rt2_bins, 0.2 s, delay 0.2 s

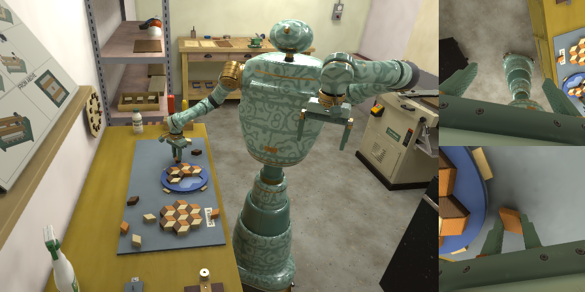R 139 -490 45, 0 0 -100, -34 -94 0, 29. L 481 200 502, 0 0 -100, 0 -100 0, 110. Base. Camera 1299 206 935, -80 -31 -52, -39 92 4

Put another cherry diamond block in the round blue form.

0 128 129 139 128 128 128 206 128 128 128 128 128 128 0 128 128 128
